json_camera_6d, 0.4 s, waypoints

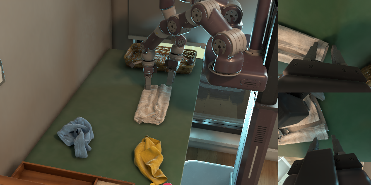R 165 -59 1839, -17 93 33, 27 -28 92, 46. L 47 -41 1862, 0 86 51, -2 -51 86, 46. Base. Camera 1744, 2 -85 -53
{"right": {"position": [0.165, -0.059, 1.839], "rotation": [-0.949, -0.241, 0.202, 0.266, -0.276, 0.923], "gripper": 0.046}, "left": {"position": [0.047, -0.041, 1.862], "rotation": [-1.000, 0.014, -0.014, -0.019, -0.510, 0.860], "gripper": 0.046}, "base": [0.000, 0.000, 0.000]}

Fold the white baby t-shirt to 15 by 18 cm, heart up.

{"right": {"position": [0.165, -0.059, 1.839], "rotation": [-0.949, -0.240, 0.202, 0.266, -0.276, 0.923], "gripper": 0.046}, "left": {"position": [0.047, -0.039, 1.860], "rotation": [-1.000, 0.015, -0.013, -0.019, -0.510, 0.860], "gripper": 0.033}, "base": [0.000, 0.000, 0.000]}
